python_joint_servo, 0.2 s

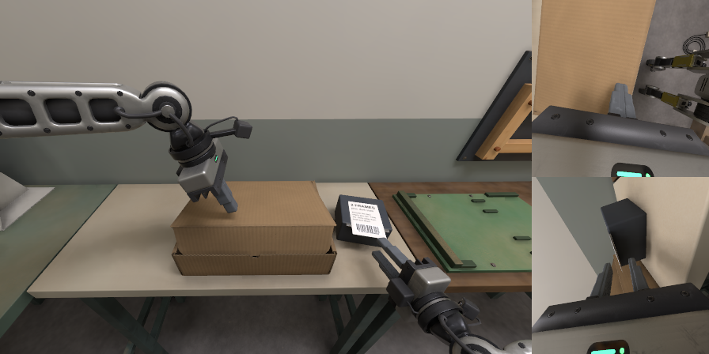R joints 60 74 -122 128 -61 -64 41, 401 -256 936, 97 18 -16, -17 4 -98, 30. L joints 106 38 -104 106 -70 65 -26, 424 69 1052, 1 -34 -94, -100 -2 0, 0. Torso joints 461. Base. Head 0 37. Camera 127 0 1348, 80 0 -61, 0 -100 0
right.servo_j([1.046, 1.294, -2.122, 2.226, -1.065, -1.114, 0.709])
right.gripper.move(0.030)
left.servo_j([1.856, 0.672, -1.811, 1.857, -1.227, 1.140, -0.447])
left.gripper.move(0.000)
torso.move(0.461)
base.move(0.000, 0.000, 0.000)
head.move(0.000, 0.650)

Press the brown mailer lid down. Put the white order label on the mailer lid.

right.servo_j([1.049, 1.289, -2.118, 2.221, -1.058, -1.110, 0.708])
left.servo_j([1.848, 0.674, -1.814, 1.859, -1.233, 1.132, -0.449])
